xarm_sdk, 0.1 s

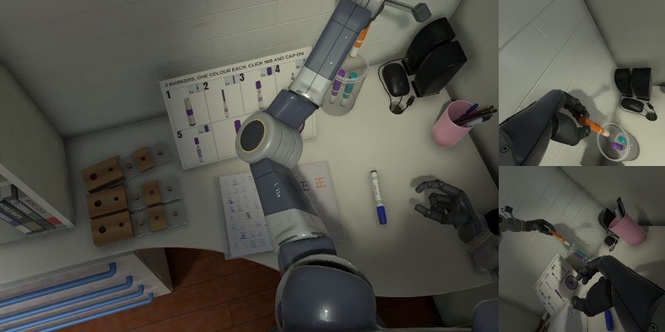R 412 -7 145, 0 100 1, 100 0 -4, 31, tips 15 24 125, 24 70 126, 7 70 126, -10 40 66, -22 39 59. L 713 202 325, 7 0 -100, -98 17 -6, 11, tips 15 -33 125, 25 -59 126, 6 -59 125, -10 -43 56, -22 -41 51. Base. Camera -11 294 1132, 38 8 -92, 24 -97 1
right.set_servo_cartesian([411.6, -7.3, 145.0, -67.0, -87.8, -23.1])
right.set_gripper_position(271)
right.move_thumb(14.9, 24.1, 124.7)
right.move_index(24.1, 69.8, 126.0)
right.move_middle(6.6, 69.6, 125.7)
right.move_ring(-10.0, 40.0, 65.9)
right.move_little(-21.6, 39.0, 59.5)
left.set_servo_cartesian([713.5, 202.1, 325.0, -176.3, 0.8, -99.7])
left.set_gripper_position(96)
left.move_thumb(15.0, -33.2, 124.8)
left.move_index(24.7, -59.4, 126.1)
left.move_middle(5.9, -58.7, 125.1)
left.move_ring(-9.7, -43.2, 56.2)
left.move_little(-21.8, -41.4, 50.9)
base.move(0.0, 0.0, 0.0)

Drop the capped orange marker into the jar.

right.set_servo_cartesian([411.7, -7.2, 144.9, -64.1, -87.9, -25.9])
right.set_gripper_position(275)
right.move_thumb(15.1, 24.1, 124.7)
right.move_index(24.1, 70.8, 126.0)
right.move_middle(6.6, 69.6, 125.6)
right.move_ring(-10.1, 40.4, 65.6)
right.move_little(-21.0, 39.1, 58.8)
left.set_servo_cartesian([712.3, 204.5, 298.6, -176.9, -1.0, -100.1])
left.set_gripper_position(0)
left.move_thumb(17.5, -43.2, 122.2)
left.move_index(22.6, -50.9, 123.3)
left.move_middle(6.0, -57.5, 124.9)
left.move_ring(-9.8, -43.3, 56.1)
left.move_little(-21.8, -41.4, 51.1)
base.move(-0.1, 0.1, 0.0)
